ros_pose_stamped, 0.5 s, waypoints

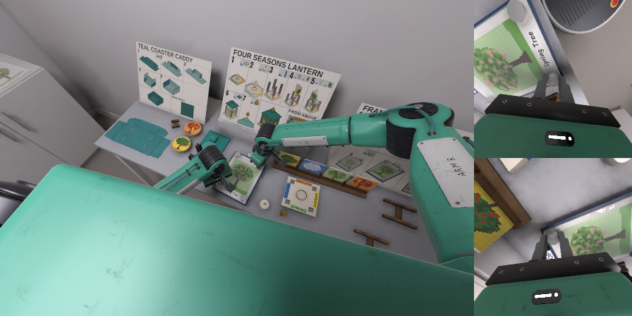R 520 17 42, 0 -1 -100, -89 45 0, 24. L 384 171 43, 0 0 -100, -67 74 0, 24. Base. Camera 118 18 772, 48 13 -87, 26 -97 0
right_pose: {position: {x: 0.5202, y: 0.0170, z: 0.0424}, orientation: {x: 0.526, y: -0.851, z: 0.004, w: 0.002}}
right_gripper: {position: 0.0241}
left_pose: {position: {x: 0.3838, y: 0.1706, z: 0.0428}, orientation: {x: 0.359, y: -0.933, z: -0.002, w: 0.000}}
left_gripper: {position: 0.0237}
base: {forward: 0.0000, left: 0.0000, turn_left: 0.000}

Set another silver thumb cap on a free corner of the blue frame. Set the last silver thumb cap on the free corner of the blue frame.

right_pose: {position: {x: 0.5203, y: 0.0172, z: 0.0416}, orientation: {x: 0.034, y: -0.999, z: 0.003, w: 0.001}}
right_gripper: {position: 0.0006}
left_pose: {position: {x: 0.3846, y: 0.1710, z: 0.0410}, orientation: {x: -0.131, y: -0.991, z: -0.001, w: 0.001}}
left_gripper: {position: 0.0001}
